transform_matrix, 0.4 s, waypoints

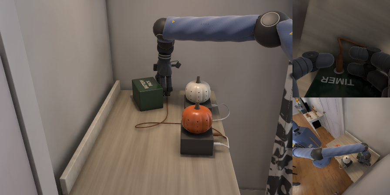R 1060 -85 26, 11 4 -99, -96 26 -10, 23, tips 0 -24 159, 15 22 160, -15 22 160. Base. Camera -25 560 586, 81 -42 -42, -47 -88 -4
matrix: -0.251 -0.962 0.109 1.060 -0.966 0.257 0.041 -0.085 -0.068 -0.095 -0.993 0.026; gripper: 0.023; thumb: 0.000 -0.024 0.159; index: 0.015 0.022 0.160; middle: -0.015 0.022 0.160
base: 0.000 0.000 0.000

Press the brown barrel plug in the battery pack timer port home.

matrix: -0.162 -0.975 0.152 1.047 -0.985 0.170 0.043 -0.095 -0.068 -0.143 -0.987 0.096; thumb: 0.000 -0.023 0.158
